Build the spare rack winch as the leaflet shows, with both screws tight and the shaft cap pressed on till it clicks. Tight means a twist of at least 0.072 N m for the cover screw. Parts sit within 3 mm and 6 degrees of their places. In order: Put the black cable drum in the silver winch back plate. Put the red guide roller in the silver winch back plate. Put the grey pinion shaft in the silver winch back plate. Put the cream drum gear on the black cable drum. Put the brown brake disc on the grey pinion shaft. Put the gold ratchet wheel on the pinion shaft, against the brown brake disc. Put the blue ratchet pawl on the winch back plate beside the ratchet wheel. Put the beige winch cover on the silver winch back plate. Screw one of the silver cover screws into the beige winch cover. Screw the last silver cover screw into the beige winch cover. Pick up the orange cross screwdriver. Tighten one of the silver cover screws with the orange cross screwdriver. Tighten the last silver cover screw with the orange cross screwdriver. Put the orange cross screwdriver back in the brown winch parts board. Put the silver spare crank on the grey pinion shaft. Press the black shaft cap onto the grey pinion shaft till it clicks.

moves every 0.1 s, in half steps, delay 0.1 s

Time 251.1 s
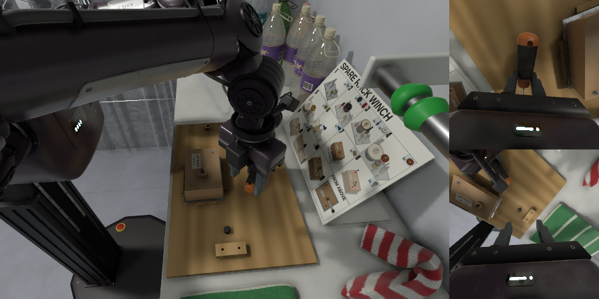C547 R511603324500600500570500429052e458516271 L524647366500600500406500534027e473545414

L494414501489492504500
R498498502 L492416500480484508500
R498494502 L488420497463474510500
R498488502498500500500 L485428495451464510500
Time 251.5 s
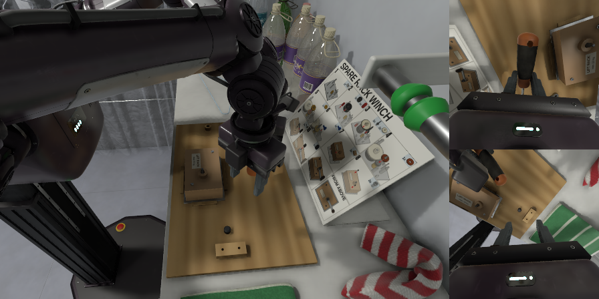C547 R511603324500600500570500429052e458516271 L524628366498600491404500527027e469536421

R497478503 L485442493441458508500
R497466505 L487456493436456504500
R497458512500498500500 L491468494435456498500
R499456522 L493478494434454492500
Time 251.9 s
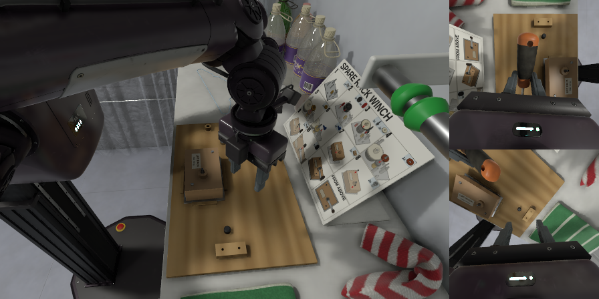C547 R511599324500600500570500429052e457515272 L521615364502587450400500497027e463544450

R504456546 L495484495434454485500
R508456567 L497486497435454480500
R511464582 L496484501440454475500
R512472593e517488592 L497484503443456471500
